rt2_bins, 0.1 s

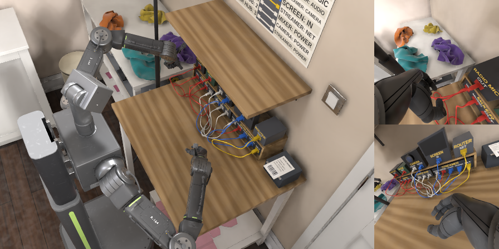R 428 -125 128, -21 86 -47, 91 0 -41, 18, tips 12 24 105, 20 55 105, 5 54 106, -8 34 56, -18 33 50. L 622 316 155, 46 -29 -84, 3 -94 34, 11, tips 14 -23 91, 14 -56 92, 5 -37 62, -8 -34 55, -18 -33 50. Base. Camera -67 -842 1395, 34 52 -78, 86 -50 4

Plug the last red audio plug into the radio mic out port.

0 128 128 128 128 128 128 189 128 126 128 128 130 128 128 131 128 128 128 128 128 128 128 125 126 128 127 127 124 213 128 130 128 128 126 128 128 128 128 128 128 128 128 128 128 128 128 128
